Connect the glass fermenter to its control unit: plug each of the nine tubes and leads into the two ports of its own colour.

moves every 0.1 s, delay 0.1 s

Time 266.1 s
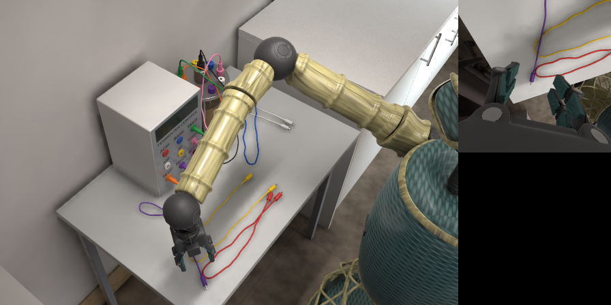C550 R481798406510599504594489533067e531709506

R502519500
R502510500
R501506500
hold
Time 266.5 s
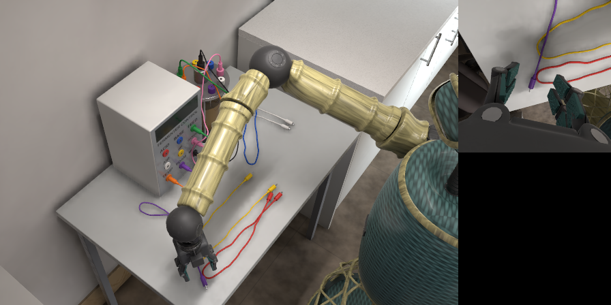C550 R482808405510599505592489538067e529714505

hold
hold
R502502501500500501465
R503506502500499501500
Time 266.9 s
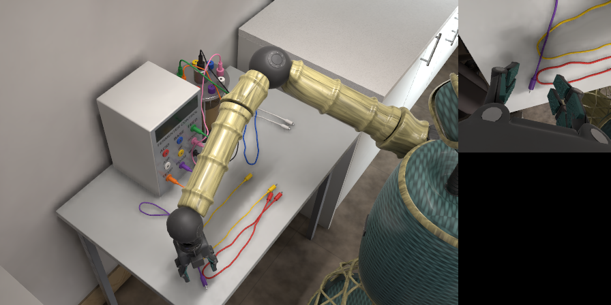C550 R482808405510599505592489538067e529714505

R503507502
R502508502500499500500
R502509501e497508502
R502511501
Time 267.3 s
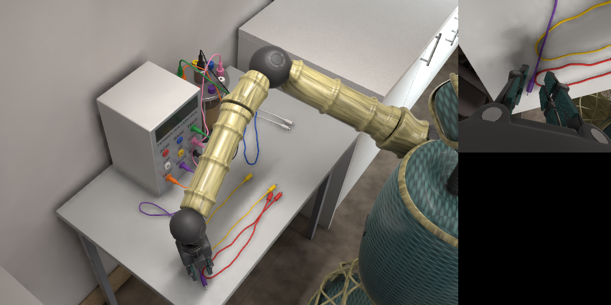C550 R483811406509600505592490539032e529714505

R501511501
R501509500
R501506500
R500504500
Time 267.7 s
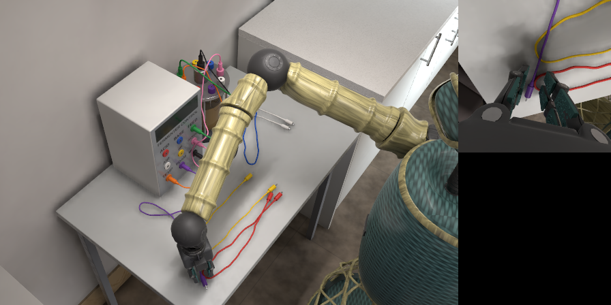C550 R484816406509599505592490539032e528717506

hold
hold
R500500500500500500469
hold
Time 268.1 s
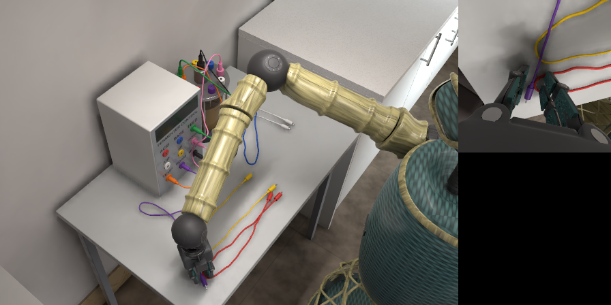C550 R484817406509599505592490539032e528717506

hold
hold
hold
hold
